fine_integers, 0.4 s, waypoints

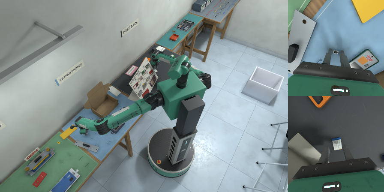R 751 -125 47, 0 0 -100, 30 -95 0, 45. L 275 823 12, 0 0 -100, 93 -36 0, 28. Base. Camera -702 619 1622, 57 -23 -79, -40 -92 -2
75126,-12520,4692,-31045,-4749,46,4459,27518,82320,1209,-25918,-17680,0,2761,0,0,0

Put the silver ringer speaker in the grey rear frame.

75139,-12506,4705,-31034,-4747,43,4459,27533,82367,1348,-25920,-17672,39,1460,-5,3,-3
